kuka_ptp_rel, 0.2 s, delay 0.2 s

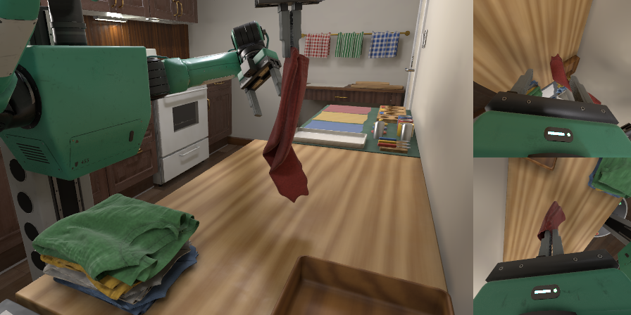R joints 123 13 -94 74 -63 99 -59, 601 -3 349, 7 0 -100, -86 -51 -6, 4. L joints 103 66 -81 133 89 -62 140, 499 174 229, 48 -49 -73, 75 -20 63, 77. Torso joints 502. Base. Camera 773 -576 352, -41 85 -32, 90 43 -1

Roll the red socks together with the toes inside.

R: PTP_REL {A1 0.34, A2 -0.94, A3 0.54, A4 -2.45, A5 -0.38, A6 1.15, A7 -3.22}
R: GRIP(0.9)
L: PTP_REL {A1 -0.82, A2 0.29, A3 0.06, A4 1.08, A5 -2.83, A6 1.86, A7 4.63}
L: GRIP(80.5)
